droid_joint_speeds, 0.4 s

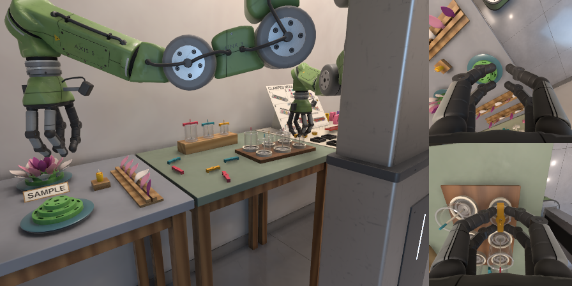R joints 32 -24 72 52 137 124 -71, 410 -401 881, 0 0 -100, -100 7 0, 12, tips 18 -13 147, 18 14 146, -18 14 146, -18 -15 146. L joints 53 -23 90 47 117 151 27, 319 514 1007, 0 0 -100, -80 60 0, 16, tips 18 16 146, 18 -16 146, -18 -16 146, -18 16 146. Torso joints 771. Base. Camera -314 540 1149, 80 -54 -26, -56 -82 -4

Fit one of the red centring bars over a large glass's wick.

[0.00, -0.07, 0.19, 0.00, -0.12, 0.20, -0.12, 0.73, 0.000, -0.025, 0.001, 0.000, 0.023, 0.000, 0.000, 0.020, 0.001, 0.000, -0.020, 0.000, 0.00, 0.00, 0.00, 0.00, 0.00, 0.00, 0.00, 0.87, 0.000, 0.000, 0.000, 0.000, 0.000, 0.000, 0.000, 0.000, 0.000, 0.000, 0.000, 0.000, 0.000, 0.000, 0.000, 0.000]
